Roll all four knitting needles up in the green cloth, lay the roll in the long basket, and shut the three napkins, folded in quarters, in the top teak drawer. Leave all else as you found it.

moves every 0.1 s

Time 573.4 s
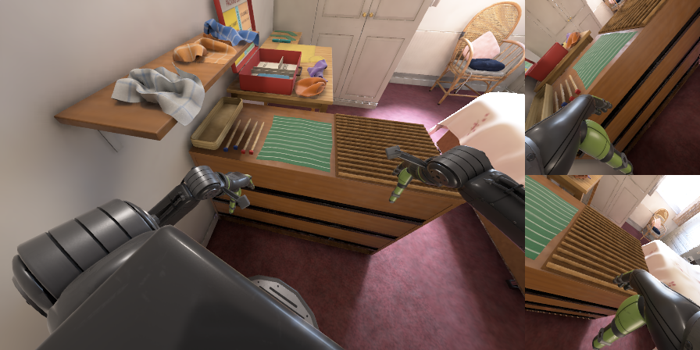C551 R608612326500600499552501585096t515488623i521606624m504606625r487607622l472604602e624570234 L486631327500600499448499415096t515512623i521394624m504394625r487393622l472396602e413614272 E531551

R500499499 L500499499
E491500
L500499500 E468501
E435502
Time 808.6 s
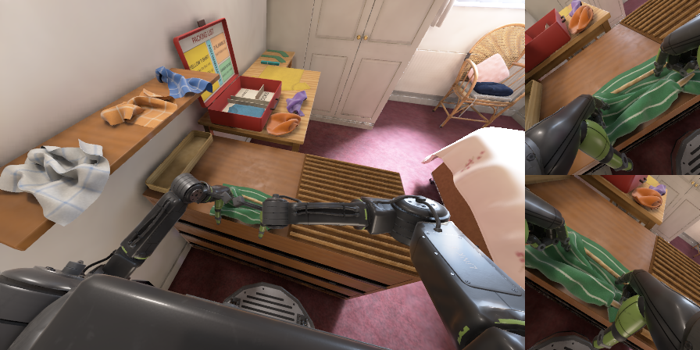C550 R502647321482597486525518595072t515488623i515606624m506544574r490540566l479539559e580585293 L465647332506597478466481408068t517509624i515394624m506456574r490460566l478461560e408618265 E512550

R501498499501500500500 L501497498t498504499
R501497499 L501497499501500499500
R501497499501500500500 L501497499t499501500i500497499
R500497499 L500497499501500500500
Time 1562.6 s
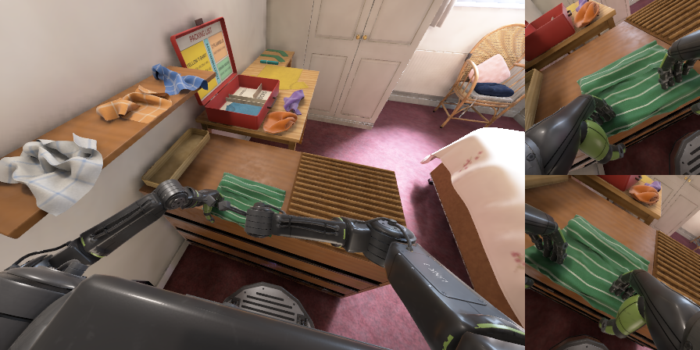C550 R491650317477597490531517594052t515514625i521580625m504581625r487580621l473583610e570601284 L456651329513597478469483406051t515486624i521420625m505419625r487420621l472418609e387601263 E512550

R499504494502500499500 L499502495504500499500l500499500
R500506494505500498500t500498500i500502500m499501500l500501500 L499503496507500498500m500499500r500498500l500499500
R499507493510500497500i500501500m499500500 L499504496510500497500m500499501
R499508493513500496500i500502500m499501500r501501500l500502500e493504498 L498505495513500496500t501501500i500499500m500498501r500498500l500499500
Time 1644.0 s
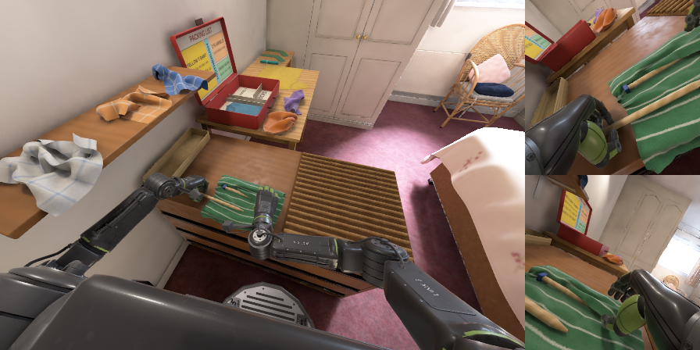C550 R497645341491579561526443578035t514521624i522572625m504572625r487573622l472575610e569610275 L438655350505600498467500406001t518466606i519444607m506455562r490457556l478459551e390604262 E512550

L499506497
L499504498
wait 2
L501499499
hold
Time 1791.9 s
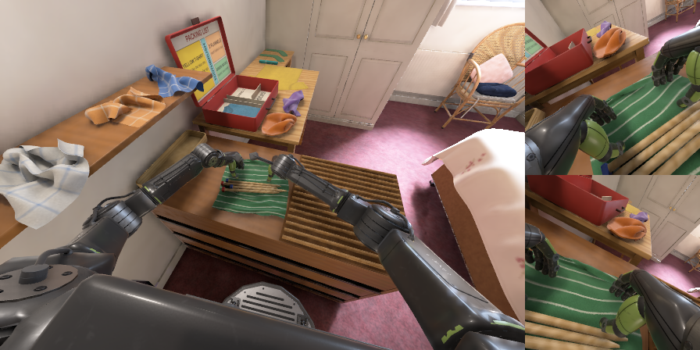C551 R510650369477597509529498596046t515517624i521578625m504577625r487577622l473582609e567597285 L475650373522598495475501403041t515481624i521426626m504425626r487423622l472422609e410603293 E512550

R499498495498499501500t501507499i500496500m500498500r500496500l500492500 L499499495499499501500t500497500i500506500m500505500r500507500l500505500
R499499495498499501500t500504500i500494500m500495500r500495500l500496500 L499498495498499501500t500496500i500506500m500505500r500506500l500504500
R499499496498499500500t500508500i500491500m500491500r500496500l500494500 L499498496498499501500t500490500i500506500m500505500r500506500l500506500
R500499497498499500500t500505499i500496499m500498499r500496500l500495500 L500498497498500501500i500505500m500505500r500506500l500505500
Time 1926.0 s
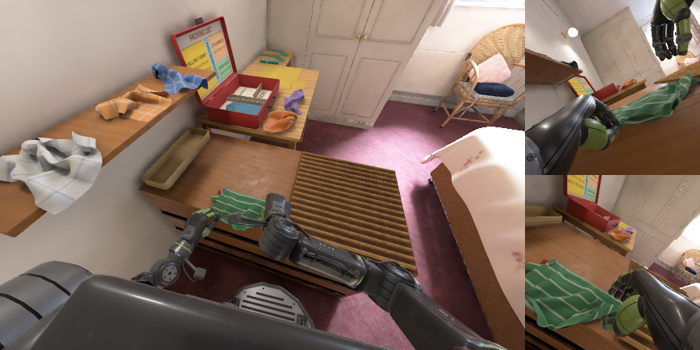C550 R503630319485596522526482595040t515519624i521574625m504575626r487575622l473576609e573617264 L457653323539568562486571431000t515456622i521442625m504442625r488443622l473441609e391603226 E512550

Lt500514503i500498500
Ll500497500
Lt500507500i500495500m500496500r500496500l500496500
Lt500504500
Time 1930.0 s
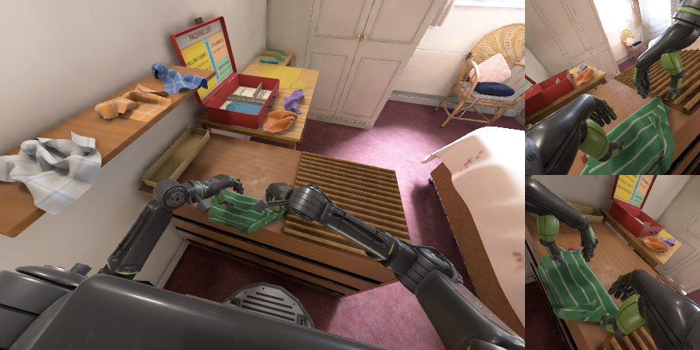C550 R507632326482598500481497598040t515519624i521574625m504575626r487575622l473576609e588607270 L476632333537593504447524419039t515480624i521426625m504426625r488426622l472424609e407620253 E512550

R501500501499494499500 L494496507495496506500
R501500500499495499500 L494496506496496506500
R500500500499495499500 L494496505497496505500m500499500
R501500500499496499500 L494496504497496504500
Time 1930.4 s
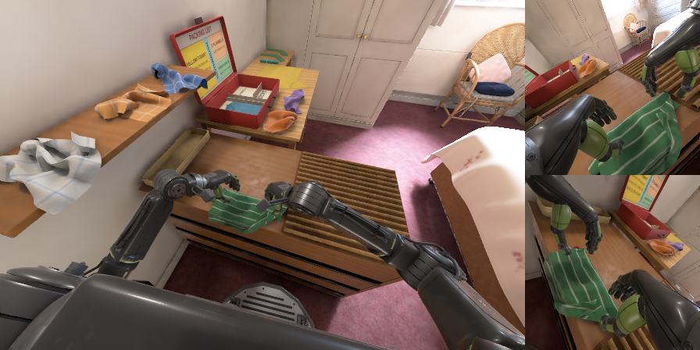C550 R507633326484599496472499596040t515519624i521574625m504575626r487575622l473576609e589605271 L472630336528596499451514414039t515480624i521426625m504426625r488425622l472424609e407619260 E512550

R501499500500497499500 L495497503497497503500
L497498502
R500499499500499500500 L499499500500499501500
hold
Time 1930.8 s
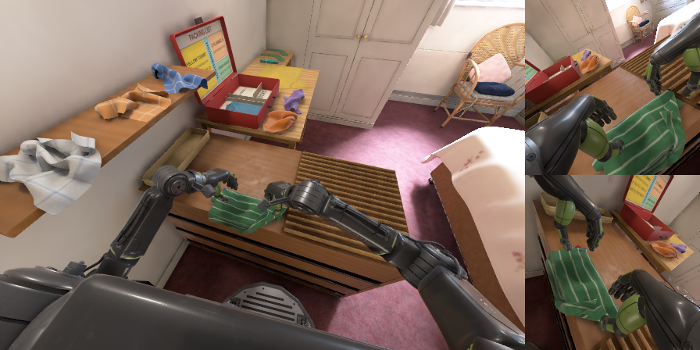C550 R508633326485599496470500595040t515519624i521574625m504575626r487575622l473576609e589605271 L471630337526596498453511412039t515480624i521426625m504425625r488425622l472424609e407618262 E512550

hold
hold
hold
L501499499
R500499498 L501499498
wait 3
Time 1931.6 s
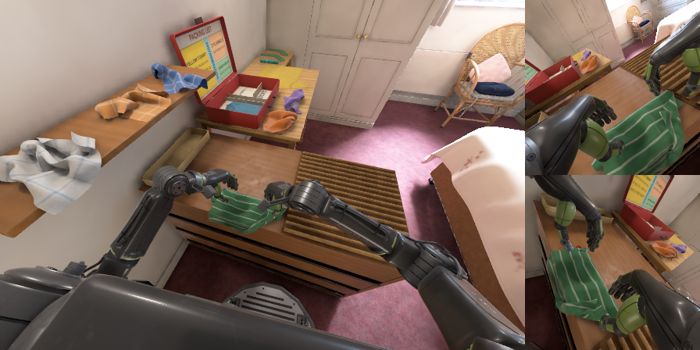C550 R507633326485599496470500595040t515519624i521574625m504575626r487575622l473576609e589605271 L471630337526596498453511412039t515480624i521426625m504425625r488425622l472424609e407619261 E512550

R499500499500496500500
R497501499500492499500m500499500
R496502500501488498500
R495502500501486499500
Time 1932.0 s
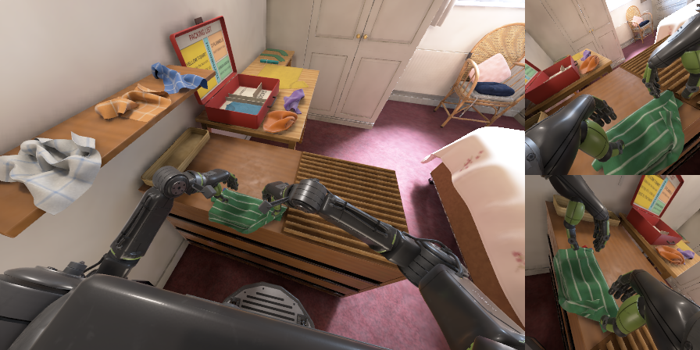C550 R506634326487599494459500591040t515519624i521574625m504574625r487575622l473576609e589603272 L471630337526596498453511412039t515480624i521426625m504425625r488425622l472424609e407619261 E512550

R495503500501485499500
R495503499501483498500t500501500
R494503499501482498500i500499500
R494504499501483499500e501490509
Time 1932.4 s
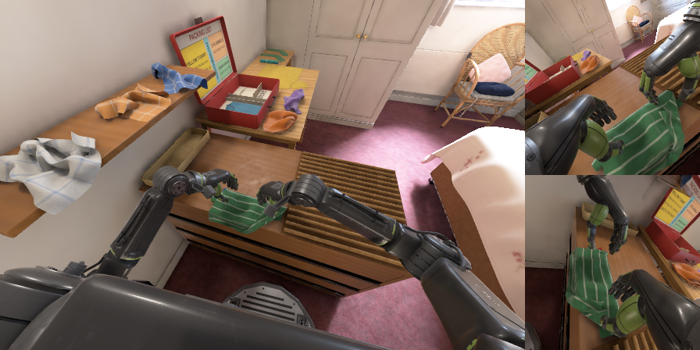C550 R504636326491599493438500578039t515520624i521574625m504574625r487575622l473576609e590600275 L471630337526596498453511412039t515480624i521426625m504425625r488425622l472424609e407619261 E512550

R494504499501484499500
R495504499501485498500t500501500m500499500r500499500
R495504499500486499500t500501500
R496504499500489499500t500500501
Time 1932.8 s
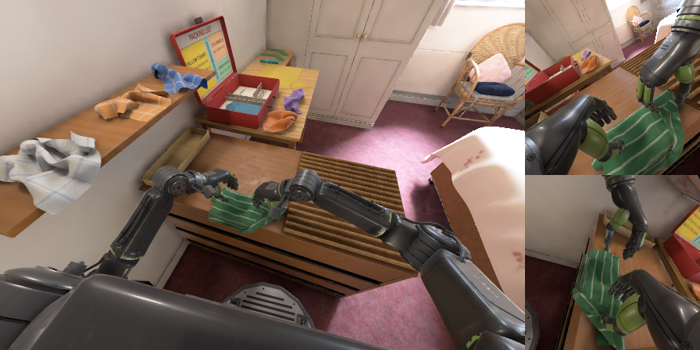C550 R501638326495600492421501562038t515521624i521573625m504573625r487574622l473576609e589597279 L471630337526596498453511412039t515480624i521426625m504425625r488425622l472424609e407618261 E512550

R497504499501492499500t500499500
R499504499501495500500m500501500
R500504499500498500500
R501505499
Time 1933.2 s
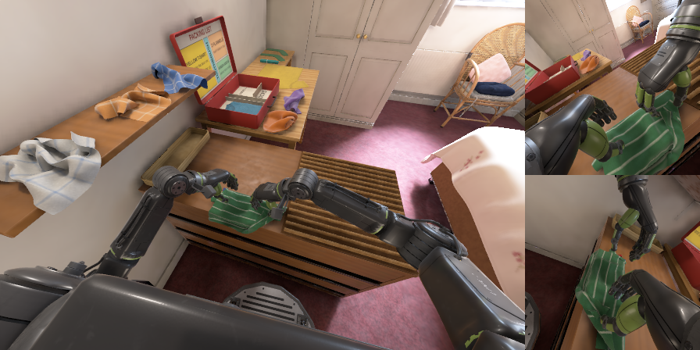C550 R500640326497600492416502555039t515520624i521573625m504573625r487574622l473576609e588597280 L471630337526596498453511412039t515480624i521426625m504425625r488425622l472424609e407618261 E512550

R500506499
R501507499
R501506499
R501506499t500501500
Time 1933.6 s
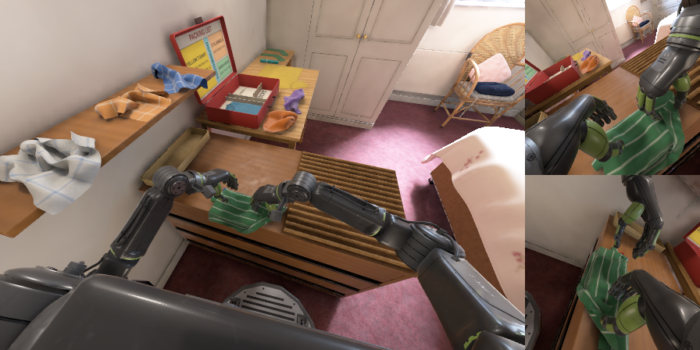C550 R500643326497600492416502555039t515520624i521573625m504574625r487574622l473576609e588598279 L471630337526596498453511412039t515480624i521426625m504425625r488425622l472424609e407618261 E512550

R501506499
R501505499
R500503500
R500502500
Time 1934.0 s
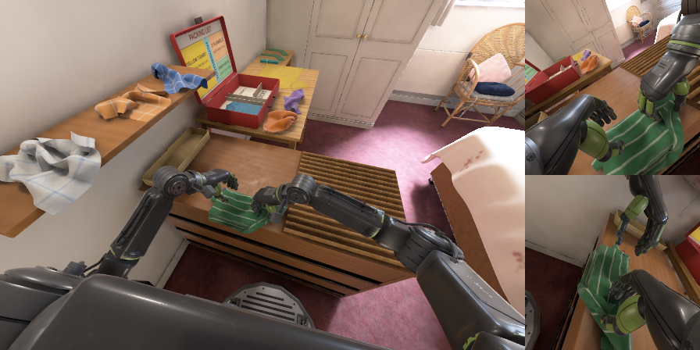C550 R500646326497600492416502555038t515521624i521573625m504574625r487574622l473576609e587599278 L471630337526596498453511412039t515480624i521426625m504425625r488425622l472424609e407618261 E512550

R500501499
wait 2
R501499499
Rt500501500m500499500r500496500l500496500
R501499498t500506499i500498500m500498499r500495500l500494500
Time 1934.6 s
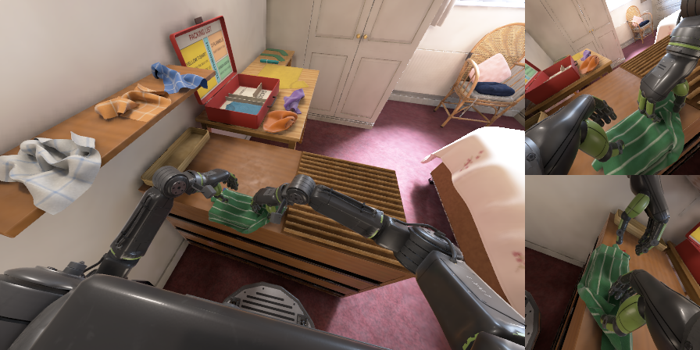C550 R500646326497600492416502555038t515521624i521573625m504574625r487573622l473575609e587599278 L471630337526596498453511412039t515480624i521426625m504425625r488425622l472424609e407618261 E512550

R501500497501499501500t500502500i500497500m500497500r500499500l500498500
R502500497t500505499m500498500r500497500l500497500
R502500497501500502500t500500501i500498500m500498500r500501500l499500500
R501500497t500505500i500498500r500496500l500496500
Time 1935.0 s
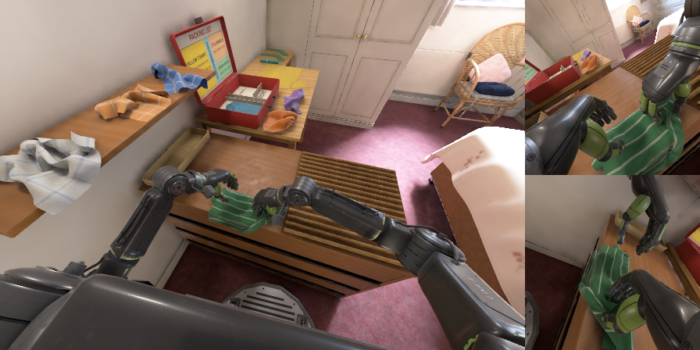C550 R501647325495600493416500554030t515525624i521570625m504571625r487569622l473571609e588600277 L471630337526596498453511412039t515480624i521426625m504425625r488425622l472424609e407618261 E512550

R501500497501500501500t500500501i500498500m500497500r500499500l500499500
R502499498t500505499i500497500r500496500l500496500
R502500498t500501500m500497500r500499500l500499500
R502500498t500506499m500499500r500497500l500497500
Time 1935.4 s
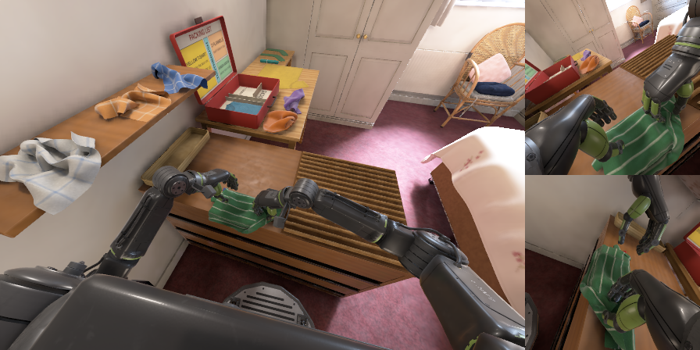C550 R501647324494600494416499554024t515529624i521567625m504568625r487566622l472568610e589600276 L471630337526596498453511412039t515480624i521426625m504425625r488425622l472424609e407618261 E512550

R503499498t500500501i500498500m500497500r500499500l500499500
R503499498500501501500t500504499i500498500m500499500r500496500l500496500
R502499498t501511497i500494499m500496499r500496500
R502499498t502519493i500490497m500494498r500496500l500496500
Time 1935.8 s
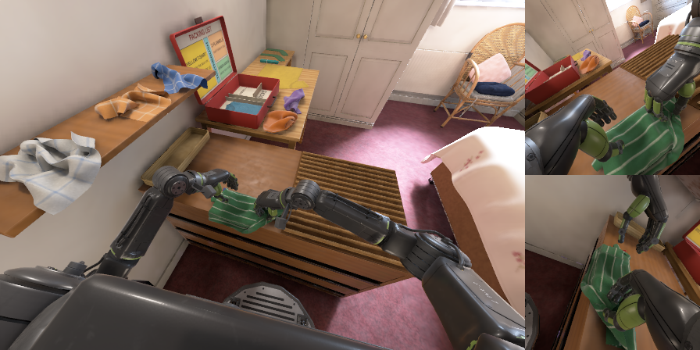C550 R502647324494600494417498555015t516534623i521564625m504565625r487562622l473564610e590600275 L471630337526596498453511412039t515480624i521426625m504425625r488425622l472424609e407618261 E512550

Rt501515495
R502499498500501500500i500495498r500498500l500498500
Ri499497500m500498500l500498500
R502499499t500503499r500498500
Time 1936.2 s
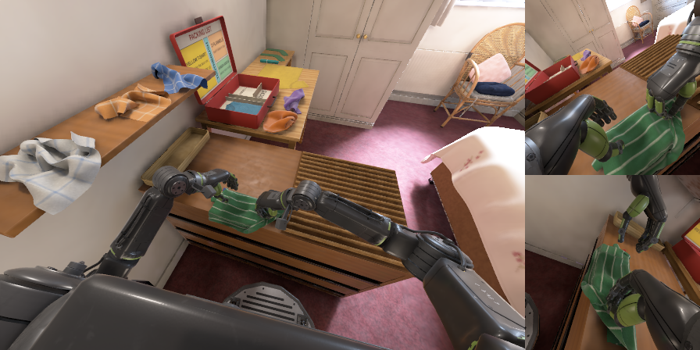C550 R502647323494600494417498556000t516547619i521557623m504560623r487560622l473561610e591600274 L471630337526596498453511412039t515480624i521426625m504425625r488425622l472424609e407618261 E512550

R502499499t501504499i500496499m500498500r500498500l500498500
R502499498t501505499i500495499m500498500r500498500l500498500
Rm500498500r500498500
Rt501506498i500494498m500498500r500498500l500498500
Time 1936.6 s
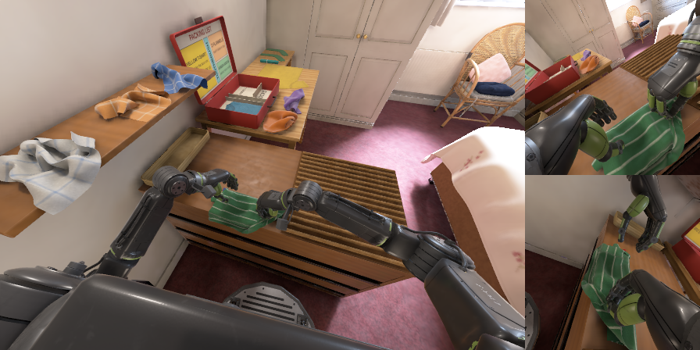C550 R503647323494600494417498556000t516547620i521557624m504557623r487557622l473559610e591600274 L471630337526596498453511412039t515480624i521426625m504425625r488425622l472424609e407618261 E512550

R502499499i500493498m500497500r500498500l500498500
Rt501506498r500498500
R501499498t501507498i499493498l500498500
Rt500504499i499494498r500498500
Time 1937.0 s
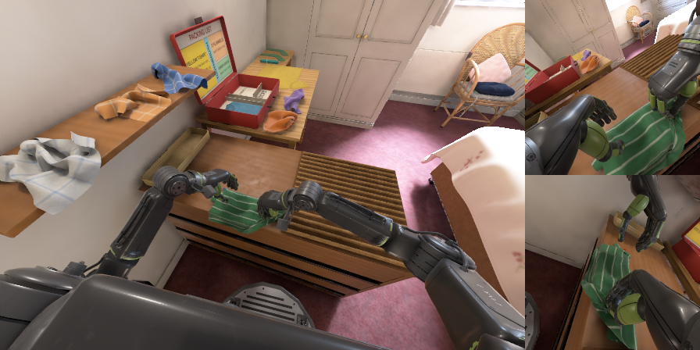C550 R503647323493600494417498556000t516548620i521557624m504555624r487555622l473557610e592600274 L471630337526596498453511412039t515480624i521426625m504425625r488425622l472424609e407618261 E512550

Rt499490504i500499501m500501502r500501500l500501500
Rt500496502i500499500m500501501r500499500l500499500
Rt501505498i500495498m500498499r500498500l500498500
Rt502515494i500492497m500495498r500497500l500497500
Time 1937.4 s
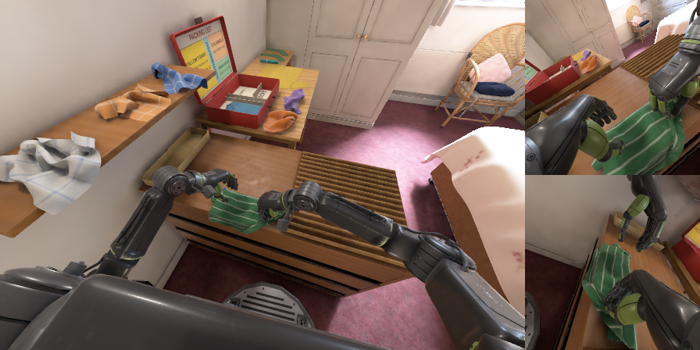C550 R503647323494600494417498556000t516544622i521555624m504555624r487554622l473556610e592600274 L471630337526596498453511412039t515480624i521426625m504425625r488425622l472424609e407618261 E512550

Rt502514494
hold
Ri499492497
Rt499496503i499497500m500498501r500495500l500495500
hold
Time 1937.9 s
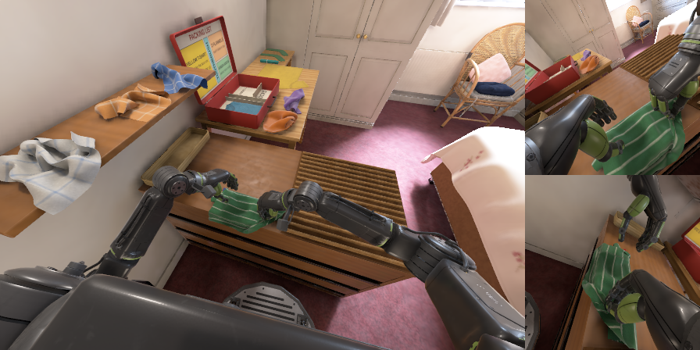C550 R503647323494600494417498556000t515545623i521555625m504552625r487549622l472551610e592600274 L471630337526596498453511412039t515480624i521426625m504425625r488425622l472424609e407618261 E512550

Rt500498502i500496500m500497501
R501498499t500503501i500495500m500495500
R501497499i500494500
R501495499i500493498
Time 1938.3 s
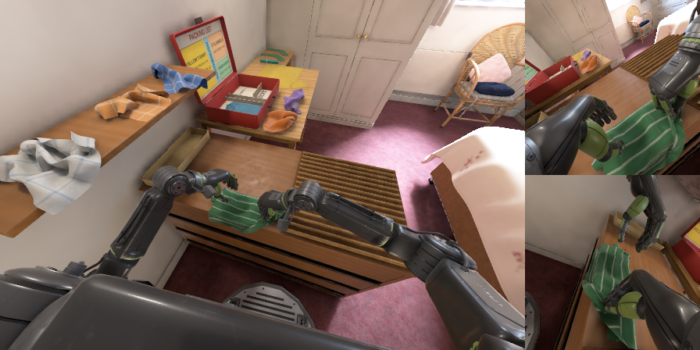C550 R503647323494600494417498556000t515543626i522553626m503549626r487547622l473549610e592600274 L471630337526596498453511412039t515480624i521426625m504425625r488425622l472424609e407618261 E512550

R500493498t501510497i499494498
R500492497t502518494i499492497m501495498
R501493497t503526490i498489495m501493496
R501493498
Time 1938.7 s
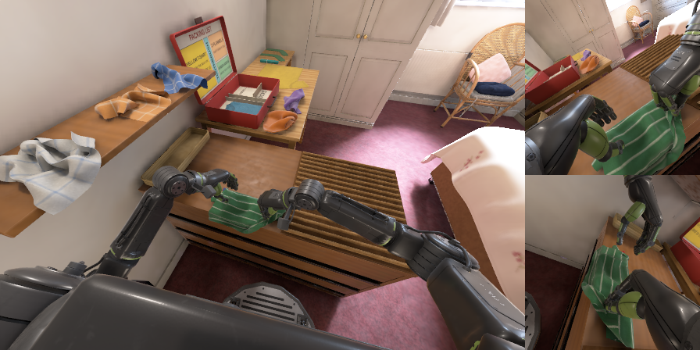C550 R503644322494600494417498556000t513544625i521550626m503548626r487547622l473549610e592600274 L471630337526596498453511412039t515480624i521426625m504425625r488425622l472424609e407618261 E512550

R500495498
hold
R501499499t502499499i501500500m501503500r500504500l500504500
hold
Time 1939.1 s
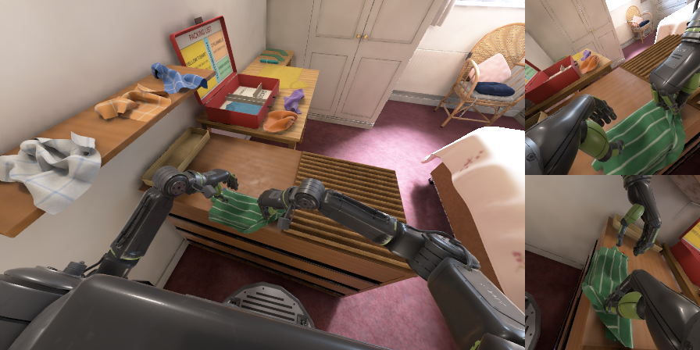C550 R503643322494600494417498556000t513543625i520551626m503548626r487548622l473550610e593599274 L471630337526596498453511412039t515480624i521426625m504425625r488425622l472424609e407618261 E512550

Rt501499499
R500499499t501502499i501501500
Rt501504499i501500500
Ri500501500m500499500
R501498499500501500500t501503498i500502500m500500499r500501500 Lt500503500i500498500m500498500r500498500l500497500
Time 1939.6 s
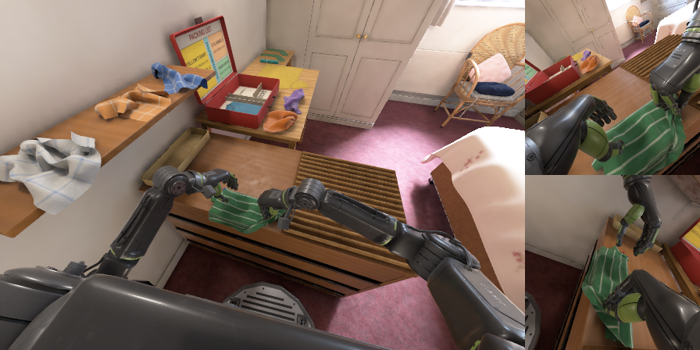C550 R503643322494600494417498556000t514540625i521549625m504550626r487551622l473553610e593599274 L471630337526596498453511412039t515480624i521426625m504425625r488425622l472423609e407618261 E512550

R501495500500504501500t501500499i500505501m500503500r500503500l499503500 L500500500500499501500
R502493501499508501500t501494499i501510501m500508500r500508500l500505500 L500500501499499501500t500504500i500496500m500497500r500496500l500496500
R502491501499509501500t501490500i501510500m500511500r500511500l500508500 L501501502499498501500
R502490501498510501500t501492500i500511499 L501501502499498501500t500504500i500496500m500496500r500496500l500497500
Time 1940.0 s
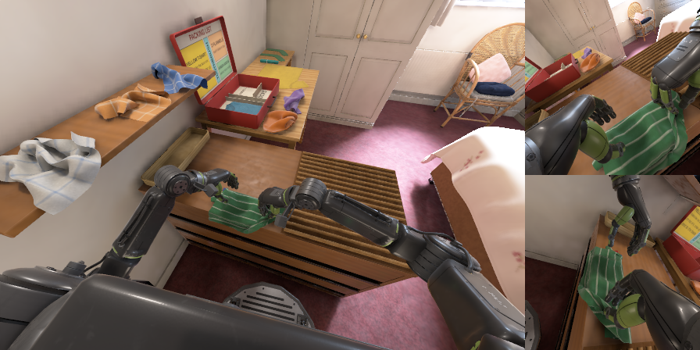C550 R504640322492599493424498565010t514533624i522557625m504559625r487560622l473560610e593600274 L471631338525597497455509411047t515484624i521422625m504422625r488421622l472419609e408619262 E512550

R503490501498511501500t500491500i500511500m500509500r500508500l500509500 L501501501498498502500
R502489502499512501500t500492500i499510500m500508500r500508500l500508500 L500501502498498502500t500504500i500496500m500496500r500497500l500497500
R502490502499513501500t500493500i499507500m500508500r500507500l500508500 L500501502499498501500
R502492502498513501500t501493500i499508500m500508500r500508500l500510500 L500501502499498501500t500504500i500496500m500497500r500496500l501496500
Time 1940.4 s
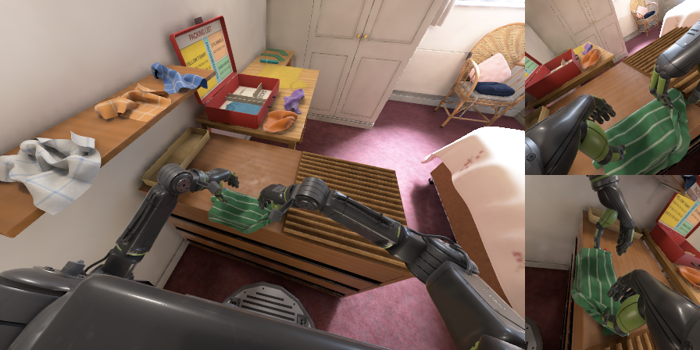C550 R505636323489599492438499578030t515524624i521569625m504570625r487570622l473570610e592601273 L471632339523597495458506410056t515489624i521418625m504418625r488418622l472415609e409619264 E512550

R502494502498513501500t501494500i500506500m500506500r500506500l500508500 L501502502498498501500i500498500r500497500
R502496502498513501500t500493500i500507500m500507500r500507500l500508500 L501501502498498501500t500504500i500497500m500496500r500496500l500497500
R502498502498513501500 L501501502498498501500l500498500
R501499503499515501500t500494500i500506500m500506500r500506500l500506499 L501501502499498501500t500503500i500496500m500496500r500497500l500497499
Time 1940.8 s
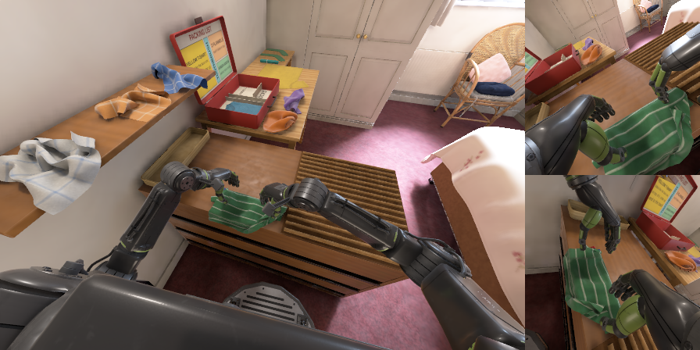C550 R505635325486599492452501588045t515517624i521577625m504577625r487577622l473579610e590603272 L471633340522597493460503408063t515492624i521415625m504414625r488414622l472411609e410619266 E512550

R501499504499516501500i500504500 L501501502499498501500
R500499504498517501500t500494500i500506500m500506500r500506500l500505500 L500501501498498501500t500504500i500496500m500497500r500496500l500497499
R500500504498518501500i500504500m500504500l500502500 L500501501497498501500r500497500
R500500504498519501500t500494500i500506500m500506500r500506500l500505500 L501501502497498501500t500504500i500497500m500496500r500496500l499494498
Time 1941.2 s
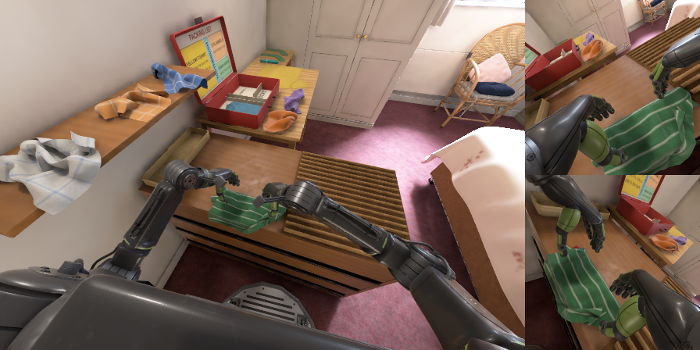C550 R505635327482598493480503598059t515510624i521584626m504584625r487584622l473585609e585607271 L471634341521597490463498407071t515496624i521410625m504410625r487409622l472408608e411619268 E512550

R501500505498519501500i500504500e487505502 L501500502498498501500l500497499
R500500505498518501500t500494500i500506500m500506500r500506500l500504500 L501500502498497501500t500504500i500496500m500496500r500496500l500497499
R500500505499518501500i500504500l500502500 L500501502498497501500i500497500
R500500504499517501500t500493500i500506500m500506500r500506500l500506498 L501501502498498501500t500504500i500496500m500497500r500497500l500497499
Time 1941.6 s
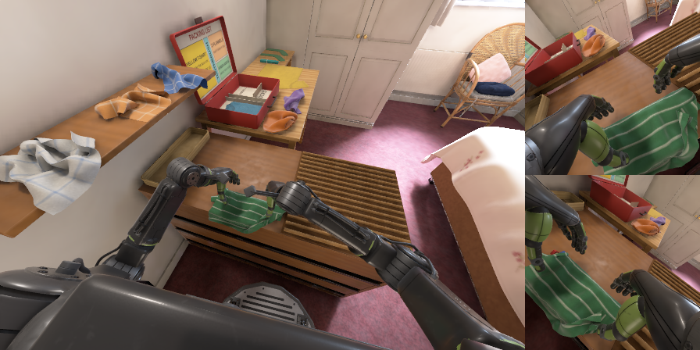C550 R505636329479598496505505600070t515505624i521590626m504590625r487590622l473590609e579610272 L471635342520597488467495406079t515500624i521406625m503406625r487405622l472405607e413619270 E512550

R499500503498515501500t500495500i500504500m500504500 L501501501498499501500
R499501503498513501500t500494500i500505500m500506500r500506500l499506497 L501501501498499501500t501503500i500497500m501496500r500497500l500497499
R500501503499512501500m500504500 L501502500
R500500502499509501500t500494500i500506500m500505500r500505500l499505498 L501502500499499501500t500503500i500497500m500496500r500496500l500497498
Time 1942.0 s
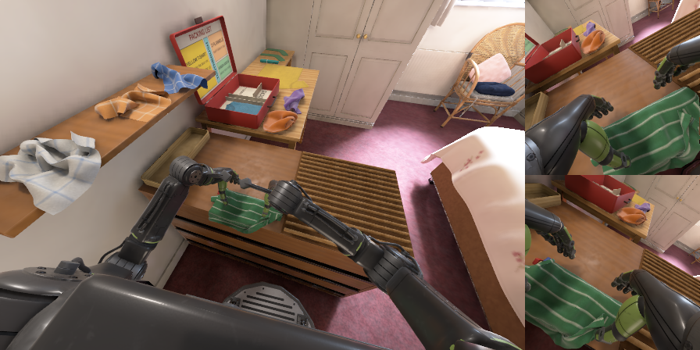C550 R504636331476597498527509596085t515497624i521597626m504597625r487597622l473595607e573612272 L471636343519597485468492406087t515504624i521402625m504402625r487402622l472402606e414619271 E512550

R501500501499506501500i500504500m500504500 L500502500499499501500
R501501500r500503500 L501502500499499500500t500502500i500498500l500498499
R500503499500501500500l500502499 L501504499l500501501
R500505498 L501506499l500501501
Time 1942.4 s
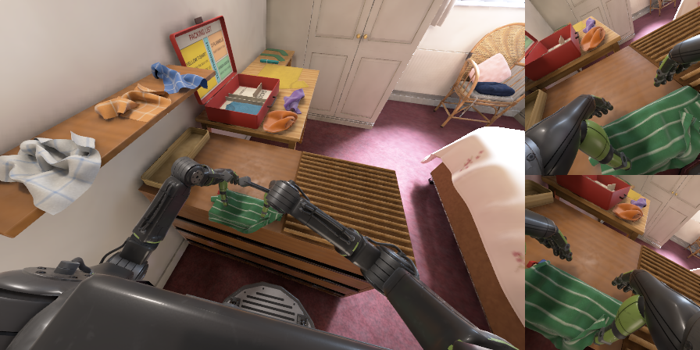C550 R504638332476597498531509595092t515493624i521600626m504600625r487601622l472600605e571612272 L471638343519597484469491405092t515507624i521399625m504400625r487400622l472401605e415620271 E512550

R500507498499500500500 L500508499499500501500l500499500
R501509499i500501500 L500509498m500499500r500499500
R501511499 L500510498
R501511498500500501500t500499500m500501500l500501499 L501511498i500499500
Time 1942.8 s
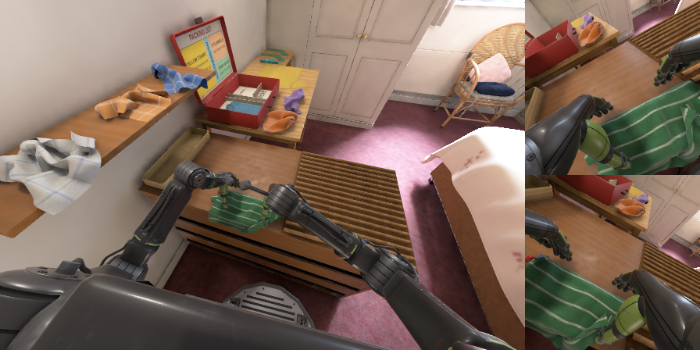C550 R504642331476597497531511594093t515493624i521601626m504600625r487601622l472600605e571613270 L471643343518597483469489405093t515507624i521399625m504399625r487399622l472401605e415620270 E512550

R501511498e503501497 L501511498500500500500
R501511498499500500500r500501500 L500510498t500501500r500499500l500498499
R500510499 L500509499
R500509498m500501500 L500508499499500500500m500499500
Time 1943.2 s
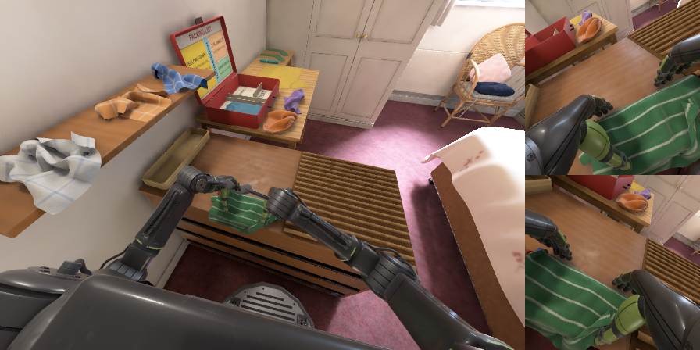C550 R504647331475597496531512594094t515492624i521601626m504601625r487602622l473598606e572614269 L471648342518597483469489405094t515508624i521398625m504399625r487398622l472399604e415621267 E512550

R500507498 L500506499
R501504499 L501504499
hold
hold
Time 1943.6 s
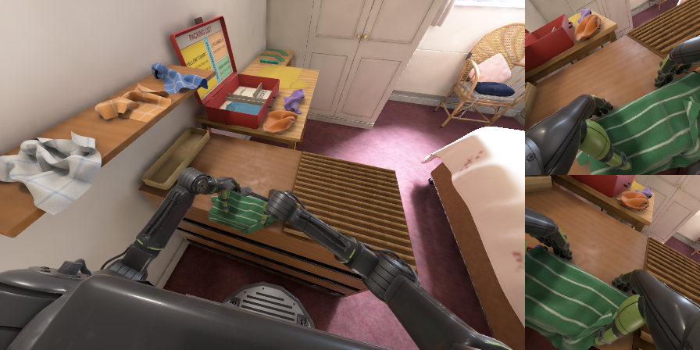C550 R504649331475597496531512594094t515492624i521601626m504602625r487602622l473598606e572615268 L471649342518597482469488406095t515508624i521398625m504398625r487398622l472399604e415621267 E512550

R500499497 L500499497
R499499495 L499499495
R498499493 L499499493
R498499492 L499499493
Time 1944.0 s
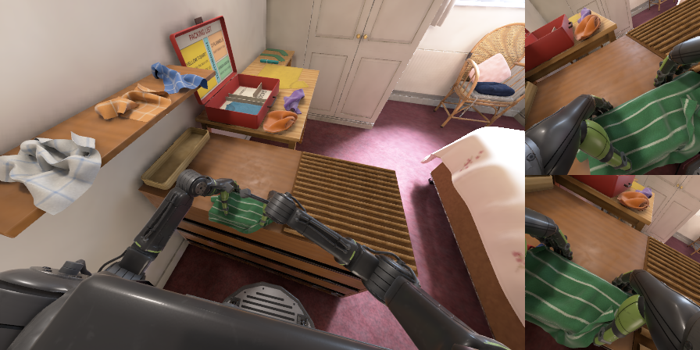C550 R503649329475597496531512594095t515492624i521601626m504602625r487602622l473598606e572615267 L470649340518597482469488406095t515508624i521398625m504398625r487398622l472399604e414621265 E512550

R498499492 L498499493501500500500
R499499493501500500500 L498499494
R498499494 L498499494
R498500494 L498499494
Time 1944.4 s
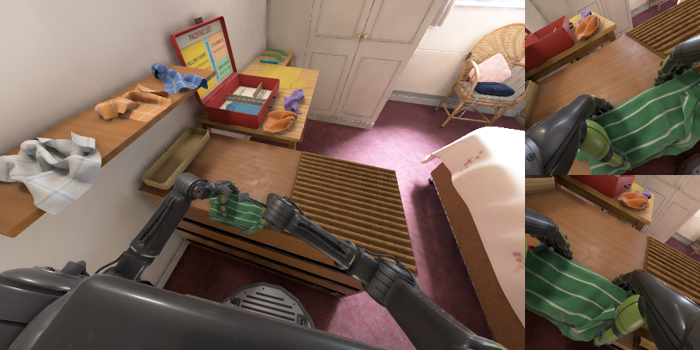C550 R502649327475597497531511594095t515492624i521601626m504602625r487602622l473598606e572616266 L469649338518597483469489405095t515508624i521398625m504398625r487398622l472399604e413621263 E512550

R498500494 L498499493501500500500
R498499493501500500500 L498499493
R497499493m500499500 L498500493
R497500494 L498499494501500500500
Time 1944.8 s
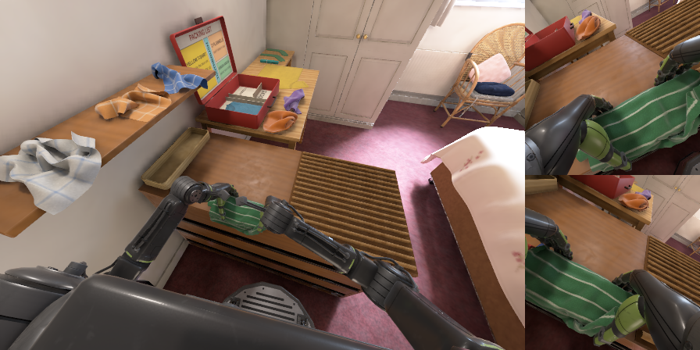C550 R501649324476597498531510595095t515492624i521601626m504602625r487602622l473598606e571617265 L468649336519597484469490405095t515508624i521398625m504398625r487398622l472399604e411621260 E512550

R497500494501500500500 L498499494
R497500494 L498499495m500501500
R498499495 L498500495
R498499495 L498500495501500500500
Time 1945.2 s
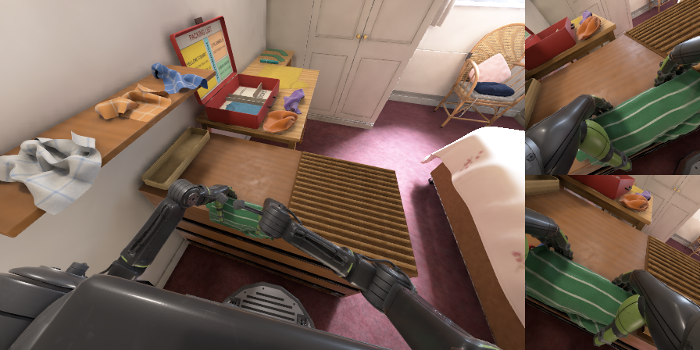C550 R500649322476597499531509595094t515492624i521601626m504602625r487602622l473598606e571618264 L467650334519597485469491405095t515508624i521398625m504398625r487398622l472399604e410621257 E512550

R498500496501500500500 L498499495
R498500496 L498499496
R499499496 L499500496
R500499497
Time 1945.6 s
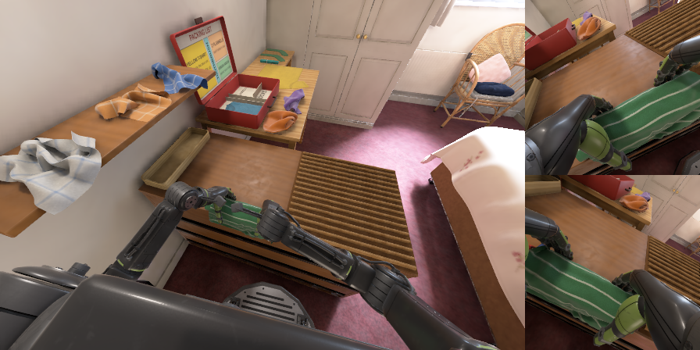C550 R499649321476597500531508595094t515492624i521601626m504602625r487602622l473598606e570619263 L466650332519597486469492405095t515508624i521398625m504398625r487398622l472399604e409620255 E512550

L500499498
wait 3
L501499500
hold
L501499500m500501500
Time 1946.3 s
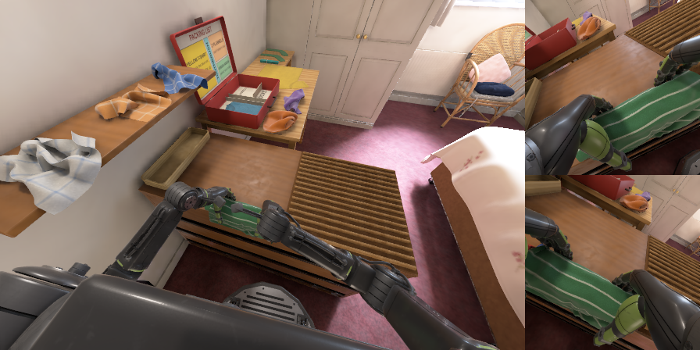C550 R499650321476597500531508595094t515492624i521601626m504602625r487602622l473598606e570619263 L466650332519597486469492405094t515508624i521398625m504399625r487398622l472399604e408620255 E512550

hold
L501499500
hold
hold
